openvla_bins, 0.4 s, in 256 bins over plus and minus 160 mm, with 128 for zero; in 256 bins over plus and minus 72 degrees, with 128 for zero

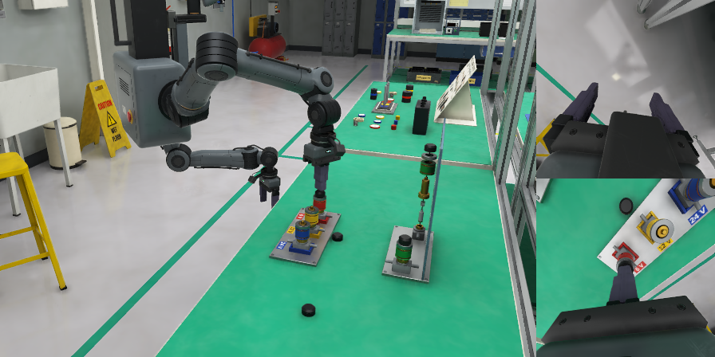R 146 18 1385, -1 92 39, -83 21 -52, 0. L 4 105 2085, 0 92 39, 46 35 -82, 94. Base. Camera 1468, 0 -92 -39

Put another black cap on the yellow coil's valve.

143 141 100 128 109 120 100 128 128 128 128 128 128 255 128 128 128
